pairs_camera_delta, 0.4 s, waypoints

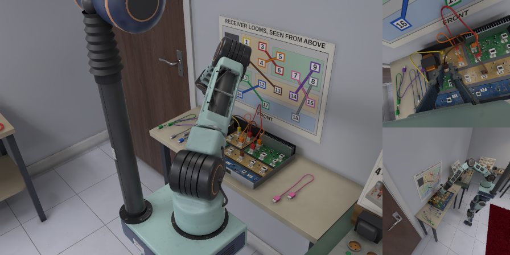R 162 -35 1592, 37 50 78, 63 48 -61, 15. Base. Camera 991, -6 -84 -55

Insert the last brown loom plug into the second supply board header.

position x=+0 y=-7 z=+19 rotation rx=+6.4 ry=+7.6 rz=-14.2 grip=-15 | base forward=+0 left=+0 turn_left=+0.0
